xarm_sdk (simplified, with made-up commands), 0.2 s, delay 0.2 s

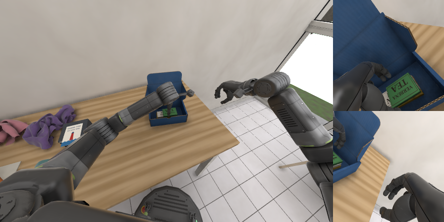R 575 -187 964, 16 10 -98, 83 52 18, 24, tips 15 28 125, 24 67 126, 6 66 126, -10 40 66, -22 39 60. L 539 85 885, 0 0 -100, -95 -31 0, 69, tips 15 -4 124, 24 -88 126, 6 -89 125, -10 -40 65, -22 -40 58. Base. Head 10 45. Camera 103 13 1357, 66 12 -75, 17 -99 -1
right.set_servo_cartesian([575.0, -187.3, 963.6, 169.5, 0.1, 121.9])
right.set_gripper_position(212)
right.move_thumb(15.4, 27.6, 124.6)
right.move_index(23.9, 66.7, 125.7)
right.move_middle(6.4, 66.3, 125.5)
right.move_ring(-9.6, 40.2, 66.3)
right.move_little(-21.6, 38.8, 59.7)
left.set_servo_cartesian([538.7, 85.3, 884.8, 179.9, -0.1, -71.7])
left.set_gripper_position(614)
left.move_thumb(14.5, -4.2, 124.3)
left.move_index(23.9, -88.4, 125.6)
left.move_middle(6.1, -88.7, 125.3)
left.move_ring(-9.9, -40.4, 64.7)
left.move_little(-21.7, -39.6, 58.0)
base.move(0.0, 0.0, 0.0)
head.move(9.6, 44.8)

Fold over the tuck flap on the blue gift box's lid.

right.set_servo_cartesian([574.8, -187.4, 963.6, 169.5, 0.2, 121.9])
right.move_thumb(15.5, 27.1, 124.6)
right.move_index(24.7, 66.9, 125.7)
right.move_middle(6.5, 66.4, 125.5)
right.move_ring(-9.7, 40.0, 65.8)
right.move_little(-21.1, 38.9, 59.2)
left.set_servo_cartesian([478.8, 122.0, 920.5, 180.1, -0.1, -81.2])
left.set_gripper_position(615)
left.move_thumb(14.6, -4.1, 124.3)
left.move_index(23.8, -88.3, 125.5)
left.move_middle(6.1, -88.9, 125.3)
left.move_ring(-9.9, -40.2, 65.8)
left.move_little(-20.8, -39.5, 59.3)
base.move(0.0, -0.1, 0.0)
head.move(9.5, 44.7)
